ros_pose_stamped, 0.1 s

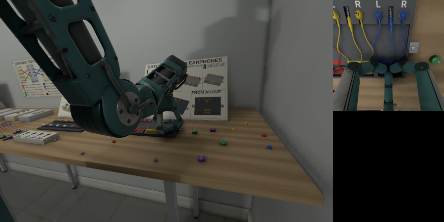R 297 340 9, 0 1 -100, 47 -88 0, 9, tips 0 -13 136, 11 6 136, -11 6 135. Base. Camera 195 -172 255, 20 93 -30, 97 -24 -10
pose: {position: {x: 0.2969, y: 0.3404, z: 0.0092}, orientation: {x: -0.971, y: -0.241, z: -0.002, w: 0.002}}
gripper: {position: 0.0085}
thumb: {thumb_x: 0.0000, thumb_y: -0.0129, thumb_z: 0.1363}
index: {index_x: 0.0109, index_y: 0.0063, index_z: 0.1361}
middle: {middle_x: -0.0105, middle_y: 0.0061, middle_z: 0.1353}
base: {forward: 0.0000, left: 0.0000, turn_left: 0.000}

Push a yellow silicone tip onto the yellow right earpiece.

pose: {position: {x: 0.2994, y: 0.3368, z: 0.0071}, orientation: {x: -0.971, y: -0.241, z: -0.002, w: 0.002}}
gripper: {position: 0.0091}
thumb: {thumb_x: 0.0000, thumb_y: -0.0131, thumb_z: 0.1363}
index: {index_x: 0.0112, index_y: 0.0061, index_z: 0.1361}
middle: {middle_x: -0.0109, middle_y: 0.0069, middle_z: 0.1366}
